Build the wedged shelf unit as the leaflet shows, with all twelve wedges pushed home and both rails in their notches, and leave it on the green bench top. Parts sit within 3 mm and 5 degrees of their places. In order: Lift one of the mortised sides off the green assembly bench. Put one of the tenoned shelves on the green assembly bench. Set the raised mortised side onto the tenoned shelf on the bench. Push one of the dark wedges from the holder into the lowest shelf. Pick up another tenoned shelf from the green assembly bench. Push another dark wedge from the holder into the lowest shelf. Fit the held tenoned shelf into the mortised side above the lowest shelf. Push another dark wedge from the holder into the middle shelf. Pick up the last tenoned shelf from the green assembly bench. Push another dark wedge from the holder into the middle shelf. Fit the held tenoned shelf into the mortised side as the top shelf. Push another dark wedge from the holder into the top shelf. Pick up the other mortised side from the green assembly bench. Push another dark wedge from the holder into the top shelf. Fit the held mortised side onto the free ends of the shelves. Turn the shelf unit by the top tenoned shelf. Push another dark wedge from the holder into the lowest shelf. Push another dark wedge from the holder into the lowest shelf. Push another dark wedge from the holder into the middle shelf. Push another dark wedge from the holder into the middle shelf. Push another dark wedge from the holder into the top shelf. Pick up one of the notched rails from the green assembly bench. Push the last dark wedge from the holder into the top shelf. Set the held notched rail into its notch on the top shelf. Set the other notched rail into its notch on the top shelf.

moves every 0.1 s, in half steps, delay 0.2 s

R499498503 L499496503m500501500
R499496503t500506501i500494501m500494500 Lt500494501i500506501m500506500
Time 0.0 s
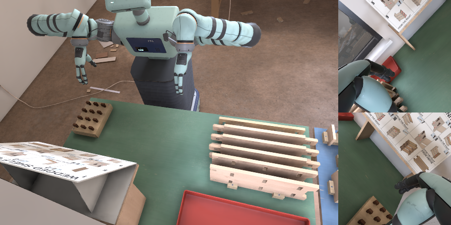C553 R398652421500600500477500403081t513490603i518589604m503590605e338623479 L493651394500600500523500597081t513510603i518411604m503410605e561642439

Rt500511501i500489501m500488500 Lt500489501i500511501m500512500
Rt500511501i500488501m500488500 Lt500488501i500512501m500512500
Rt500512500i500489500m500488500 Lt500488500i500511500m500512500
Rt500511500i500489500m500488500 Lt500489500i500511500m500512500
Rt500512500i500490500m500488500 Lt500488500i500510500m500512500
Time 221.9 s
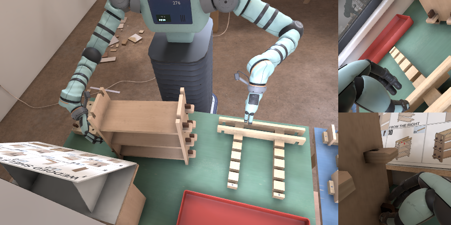C553 R413680361577561483485492402024t513523605i518559606m503559606e385664465 L554693376500600501527499596020t513477605i518444605m504445605e609657454

Rm501495500
Ri500499500
R496494502m500498499
R483482506
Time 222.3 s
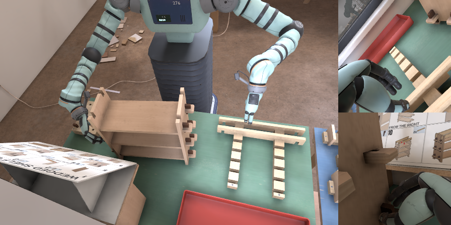C553 R413679362577561483485492402021t513523605i518556606m504556606e385664465 L554692377500600500527500596020t513477605i518444605m504445605e609657455

R467470515
R451480541501504502500
R438496568503506501500
R428512588504506500500
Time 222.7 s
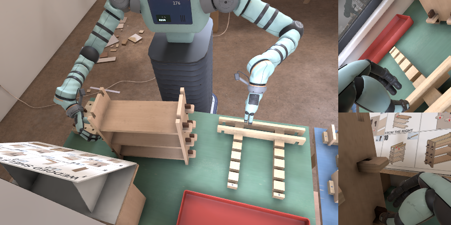C553 R406676365577562482483492402020t513523605i518556606m503556605e380662469 L554693376500600501527499596020t513477605i518444605m504445605e609657455

R426522598505504497500
R426526602504502495500e469518590
R428530602506502495500e477516588
R433534602507502496500
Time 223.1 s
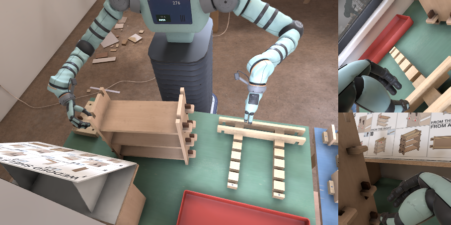C553 R390680385577561481479495402020t513523605i518556606m503556605e371666488 L554692377500600500527500596020t513477605i518444605m504445605e609657455

R435538601507504496500
R435544602505504497500
R439548601504504500500
R443546594502504504500
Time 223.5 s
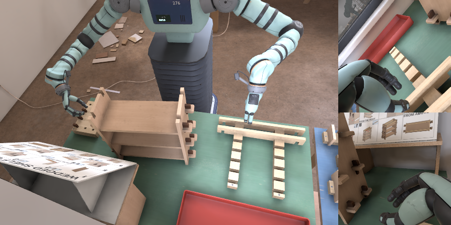C553 R375688407577561481476500403020t513523605i518556606m503556605e368667508 L554692377500600500527500596020t513477605i518444605m504445605e609657454

R448542583501504506500
R463532559
R479520538502500504500
R489510522
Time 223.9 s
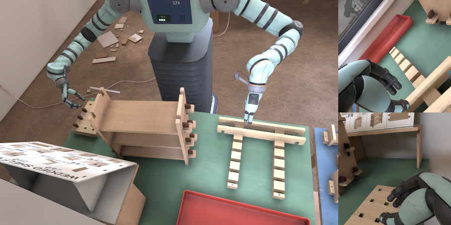C553 R364697424575563479473500404020t513523605i518556606m503556605e369669521 L554692377500600500527500596020t513477605i518444605m504445605e609657454

R494502510
hold
hold
hold
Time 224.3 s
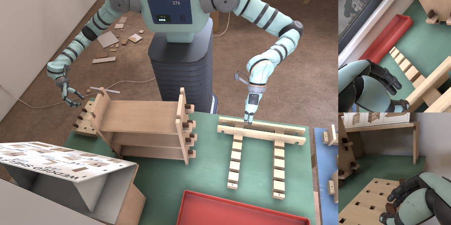C553 R362699426574564479473500404020t513523605i518556606m503556605e369669522 L554692377500600500527500596020t513477605i518444605m504445605e609658454

hold
hold
R503498501
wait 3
R504504482498502501500
R507512465
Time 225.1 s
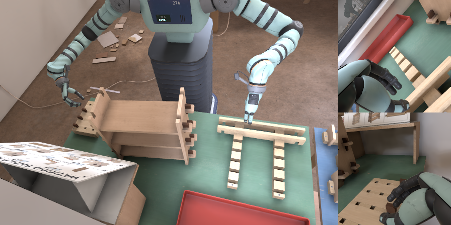C553 R362699426574564479473500404020t513523605i518556606m503556605e369669522 L554692377500600500527499596020t513477605i518444605m504445605e609657454

R506520468
R503526479t500503500i500496500m500498500
R502528490t500505500i500494500m500495500
R502526499t500505500i500494500
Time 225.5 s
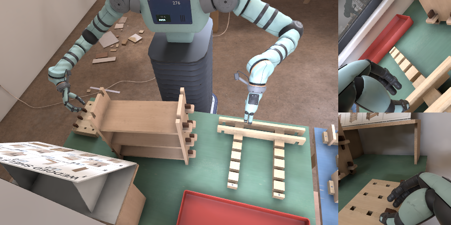C553 R363704419574564479472500404019t513523605i518555606m503555605e370672516 L554692376500600500527499596020t513477605i518444605m504445605e609658454

R501514502t500505500i500494500m500495500
Rt500505500m500495500
Rt500507498i499494498m500498499
Rt501517493i499488494m500495497
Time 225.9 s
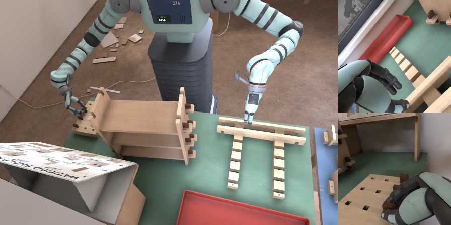C553 R363708419574564478472500404007t513529605i518548606m503549605e372673514 L554692377500600500527500596020t513477605i518444605m504445605e609657454

Rt502522490i499485493m501494497
Rt502519492i499487494
R498492501t502521491i498485494
R498476501
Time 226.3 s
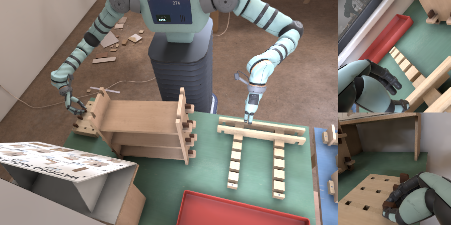C553 R363708419574564478472500404004t513531604i518547605m504548604e372673514 L554692377500600500527499596020t513477605i518444605m504445605e609657454

R502456499t502520491
R507442492496498502500t504518492i503486494
R518436478493496504500t503517493i503487494m500496498
R536432452489494505500t503515494i503488495m499497498
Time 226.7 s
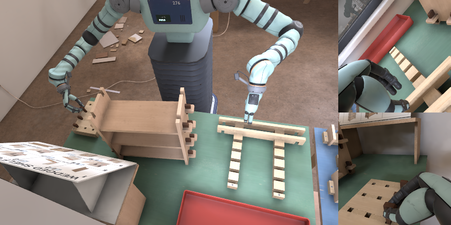C553 R364700418573564478472499404003t512531604i514547605m504548604e369670515 L554692377500600500527500596020t513477605i518444605m504445605e609657454

R558430433486492507500i501489495
R575428426486492507500
R583428429487494505500t502516494
R586428436486494503500t502517493i500487495m501496499
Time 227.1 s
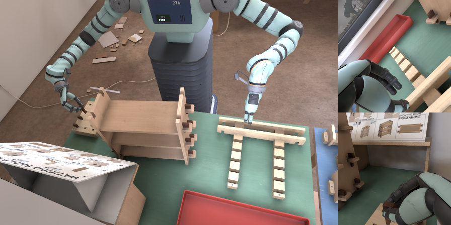C553 R375686404571566476478489403004t513531604i517547605m503548604e368668508 L554692376500600500527499596020t513477605i518444605m504445605e609658454

R591430440486494503500t502519492i500486494m501495498
R597436444487494500500e515502441
R602444448487496500500e522508442
R595464458488496499500
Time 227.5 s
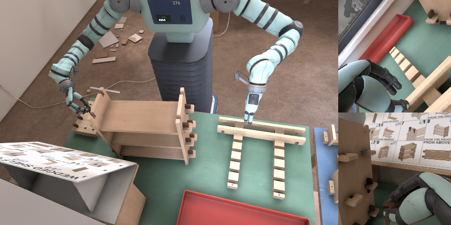C553 R395672391571565473483479404004t512531604i518547605m504549605e370667496 L554692377500600500527499596020t513477605i518444605m504445605e609657454

R582486472489496496500t503518493i499488495
R557502484
R533510494
R516510501
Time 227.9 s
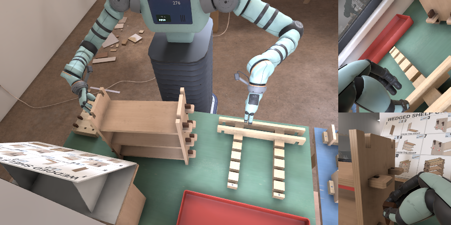C553 R413668383573562471485473405004t513531604i519547605m504549605e375670488 L554693376500600500527499596020t513477605i518444605m504445605e609657454

R508506503t503516493
hold
hold
hold
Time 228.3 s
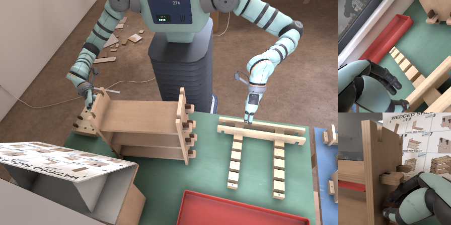C553 R416670383573562470485473405004t513531604i519547605m504549605e376672487 L554692377500600500527499596020t513477605i518444605m504445605e609657455

Rt503518493
Rt503519492i498487494m500494497
R497496504
hold
hold
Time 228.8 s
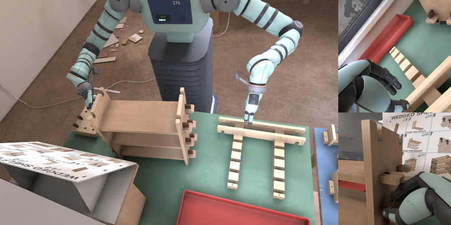C553 R415670383573562470485473405004t513531604i519547605m504549604e376671487 L554692376500600500527499596020t513477605i518444605m504445605e609657455

hold
R503504501502510499500
R506510499504518498500
R504508500503514496500
R501504502
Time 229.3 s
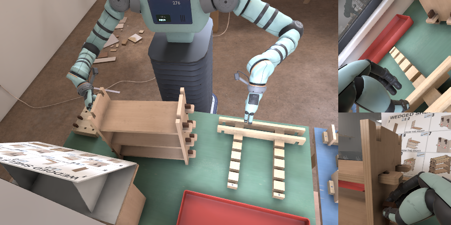C553 R416671383572562468480474406004t513531604i519547605m504548604e376673488 L554692376500600500527499596020t513477605i518444605m504445605e609657455

R502502504
R500502504501500502500
R500500504511500499500
R499496503522500495500
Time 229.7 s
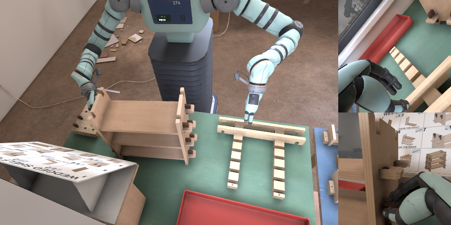C553 R416672383571561465476475406004t513531604i519547605m504548604e377674489 L554692376500600500527499596020t513477605i518444605m504445605e609657455

R498496501529500496500
R500496500529500496500
R499498498523500497500
R498500496517500498500t505520492m500493497
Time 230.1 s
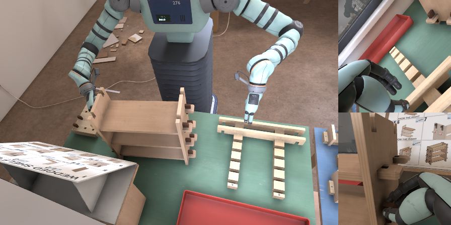C553 R416672383572565476475492403004t513531604i519546605m504549604e374667485 L554692376500600500527499596020t513477605i518444605m504445605e609657454

R499502494
R499500494
R498500496
R500498500
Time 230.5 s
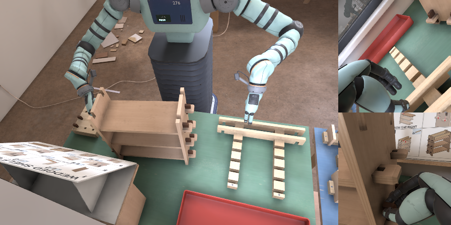C553 R416673381573566483475502403004t513531604i519546605m503549604e374665481 L554692376500600500527500596020t513477605i518444605m504445605e609657455

Rt503519492i498489495m500495498
Rt503518492
R501498502t503517493i498489496m500496498
R501508502
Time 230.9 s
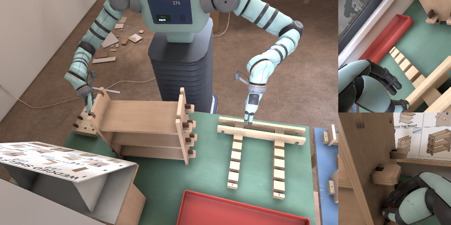C553 R416674381573566483475502403004t514531604i518546605m503548604e374665481 L554692376500600500527499596020t513477605i518444605m504445605e609657455

R500520500t503517493i499488495
R500526500
R499526503
R499524503
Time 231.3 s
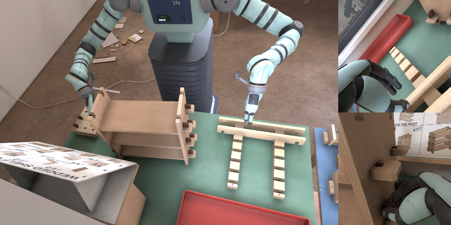C553 R416677380573566483475502403004t514531604i517547605m503548604e375667481 L554692376500600500527499596020t513477605i518444605m504445605e609657455

R500522500t502513495i500491496m500497499
Rt500505498i500497499m500499500
Rt499500500i500501500m499501501
R498516501t500499500i500502500m499502501
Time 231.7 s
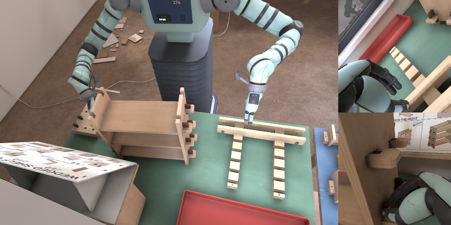C553 R416679380573565481475501403004t514530604i517547605m504547603e376668482 L555692377500600500527500596020t513477605i518444605m504445605e609657454

R499512503t500499500i500503501m499504502
R499508503t501499499i500504500m499505502
R499506503t501496500i500509501m499509503
R497502504t500495500i500510501m499511504
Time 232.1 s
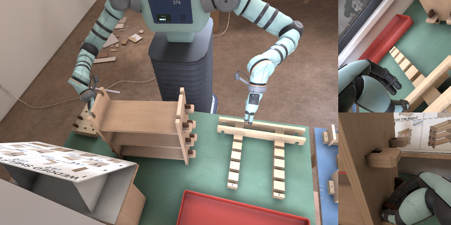C553 R416679380573566482475501403007t513528604i517547605m504547602e376668481 L554693377500600500527500596020t513477605i518444605m504445605e609658454

R495498503t500494501i501509501m499513505
Rt500495501i501504500m499514505
Rt500498500i501499500m499513504
Rt500501500i500498500m499513503
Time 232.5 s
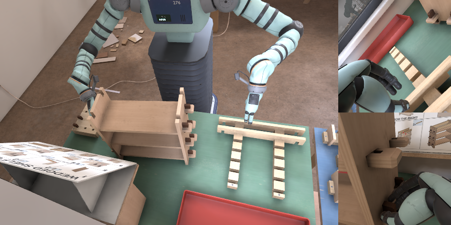C553 R416679381573566482475502403019t513523604i517558606m504552603e375667482 L554692377500600500527500596020t513477605i518444605m504445605e609657454

R498502501m499512503
R496500502
R484484504m500501501e496496502
R466470513m500492499e488488508
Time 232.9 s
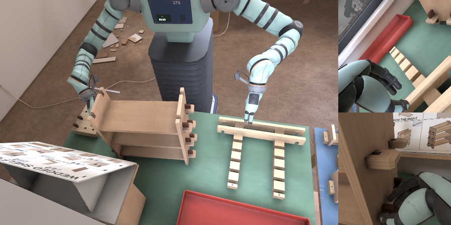C553 R415679381573566482475502403024t513523604i518556605m503564606e375667482 L554692377500600500527500596020t513477605i518444605m504445605e609657454

R446484530m501491499
R427508546m500494499
R412528556499500498500
R405540560501502497500m500499499
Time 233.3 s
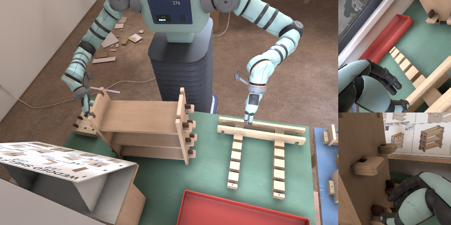C553 R406677384573566482475502403021t513523604i518556605m503558606e371666488 L554692376500600500527500596020t513477605i518444605m504445605e609657455

R403544561499502498500
R404544562499502498500
R405544564499502498500e502516544
R407544565499502498500
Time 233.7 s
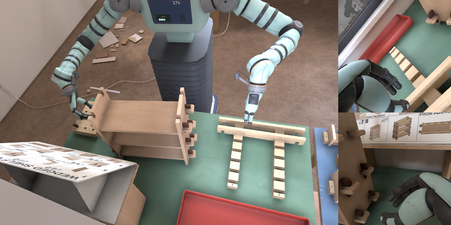C553 R385686397574565481474502404020t513523604i518556605m503556605e368667502 L554692377500600500527500596020t513477605i518444605m504445605e609657455

R417542562
R427538555498500501500
R448528540
R471518526
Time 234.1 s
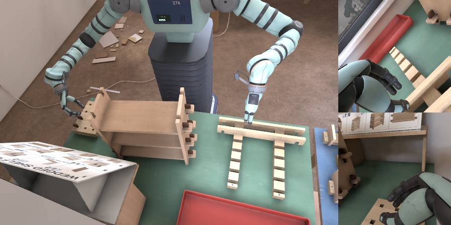C553 R365695410574564479473501404020t513523604i518556605m503556605e369669509 L554692377500600500527500596020t513477605i518444605m504445605e609657454

R487508514
R496500506
R499498503
hold
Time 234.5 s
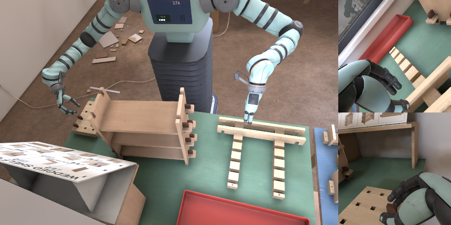C553 R359699415574564479473500404020t513523604i518556605m503556605e369670510 L554692377500600500527499596020t513477605i518444605m504445605e609657454

hold
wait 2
R503496501
hold
R503498501
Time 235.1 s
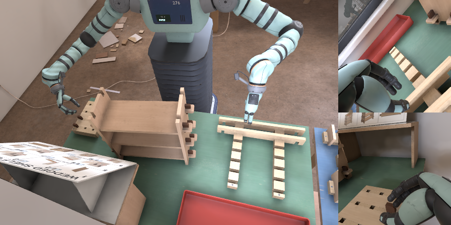C553 R359699415574564479473500404020t513523604i518556605m503556605e369670510 L554692377500600500527499596020t513477605i518444605m504445605e609657454

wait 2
R501496502
R503500492
R504506473498500501500
R503514467
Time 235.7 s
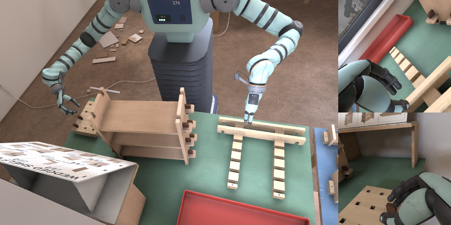C553 R359699415574564479473500404020t513523604i518556605m503556605e369670509 L554692377500600500527500596020t513477605i518444605m504445605e609657454

R502522472
R503528483t500505500i500495500m500496500
R502528495
R501520502t500505500i500494500m500495500
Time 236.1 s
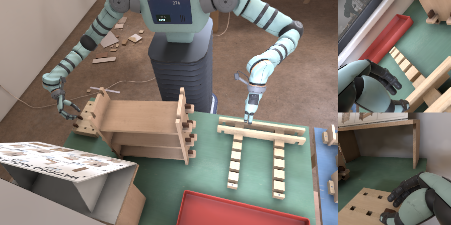C553 R360704408574564479473500404020t513523604i518556605m503556605e371671501 L554692376500600500527499596020t513477605i518444605m504445605e609657454

Rt500504500i500495500m500495500
Rt500504500i500496500m500495500
Rt500507498i500495498m500498499
Rt501517493i499489495m500496497
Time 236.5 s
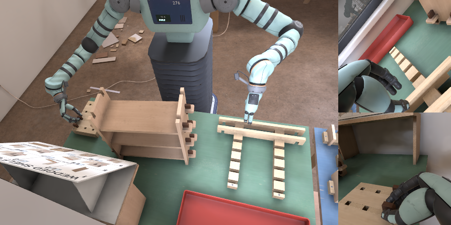C553 R360708408574564479473500404008t513529605i518549606m503550605e372672500 L554692377500600500527500596020t513477605i518444605m504445605e609657454

Rt503523489i499485493m500494496
Rt502521491i499486494
R501486502t503523489i499484493
R501466502m501494498
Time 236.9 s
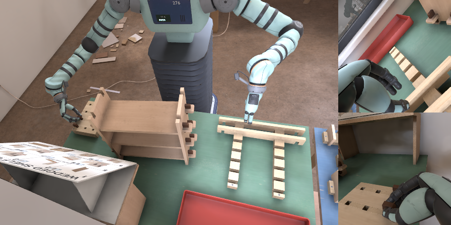C553 R360708408574564479473500404004t513532604i518548605m503548604e372672500 L554692377500600500527500596020t513477605i518444605m504445605e609657454

R501448502
R502438499t503521491
R506422490496498500500t502520491i501484493
R513402478491496500500t502518492i501485494m500495498
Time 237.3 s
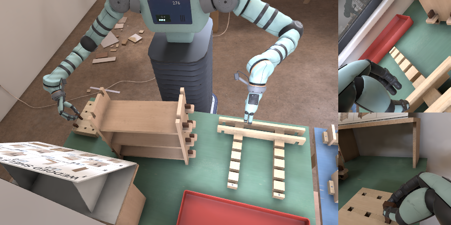C553 R360700408574564479473500404003t513532604i515548605m504548604e369669503 L554692376500600500527499596020t513477605i518444605m504445605e609657454

R524394463491496500500t502517493i502486494
R535396451489496501500t502516493i502487494m500496498
R547400442488494504500t502515494i501487495
R555406436488494504500i499489496
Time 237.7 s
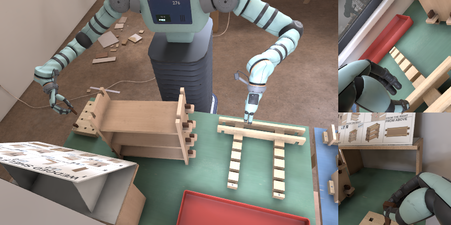C553 R364680401574563477475494403004t513532604i517548605m503548605e366663499 L554692377500600500527499596020t513477605i518444605m504445605e609657454

R563414434489496501500
R570418435489496501500t502516493i499489495
R575422435487494502500
R578428438488494504500
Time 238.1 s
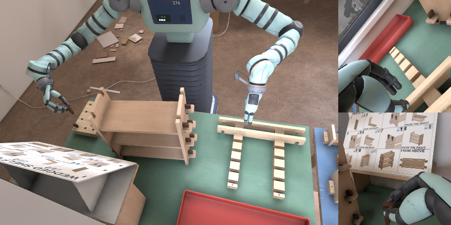C553 R377660387574563475479486403004t513532604i518548605m503549605e366657487 L554692376500600500527499596020t513477605i518444605m504445605e609657454

R584434439488496504500t502518492i499488494m500494497
R590440439487496502500t503520491i498486494
R587454447489498501500t503521491m501493497
R581476461492498502500t503523490i499485493
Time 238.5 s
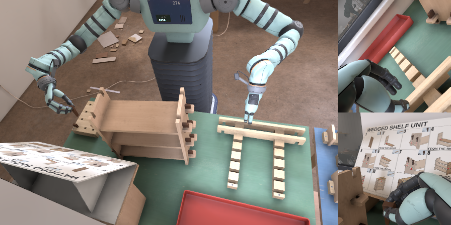C553 R395646372573563473484478404004t512532603i519547605m503549605e372652472 L554692376500600500527499596020t513477605i518444605m504445605e609657455

R564496476494498501500i500483493m501493497
R539508489t503522490
R520510499t503521491i495487494
R510506502t506519492i493492496
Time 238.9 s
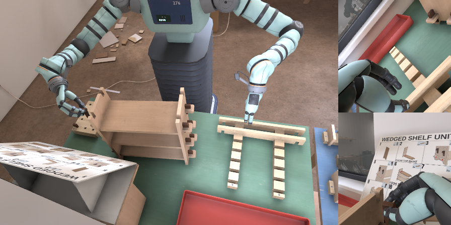C553 R411642364573562471486473405003t511532604i523545604m504550605e377652466 L554693376500600500527499596020t513477605i518444605m504445605e609657455

Rt507516494i495493497m499493497
R501500502t508514495i499492497
Rm500495497
Rt505513495m500496498
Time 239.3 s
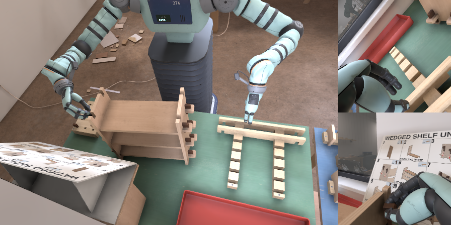C553 R413643364573562471486472405004t511531604i517547605m504549605e377653466 L554692377500600500527499596020t513477605i518444605m504445605e609657455

R499496503
hold
Rt503515494i498489495
R497496504
